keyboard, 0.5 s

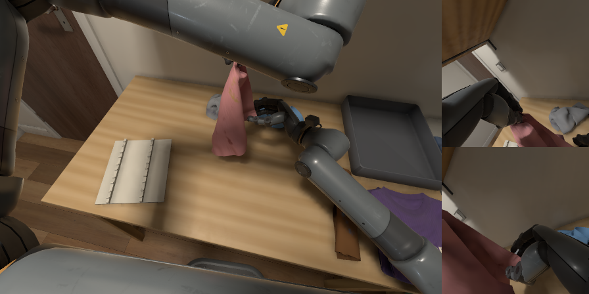R 96 432 424, -94 26 23, 23 -1 97, 28, tips 17 25 124, 26 69 124, 6 69 124, -15 69 121. L 41 245 412, -20 94 28, 56 34 -75, 0, tips 15 -37 125, 24 -51 125, 6 -52 125, -13 -48 121. Base. Head 8 55. Camera 580, 0 82 57, 100 0 0

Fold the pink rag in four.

R> a3 f1 w1 x1 thumb 0 2 0 ring 0 -2 0
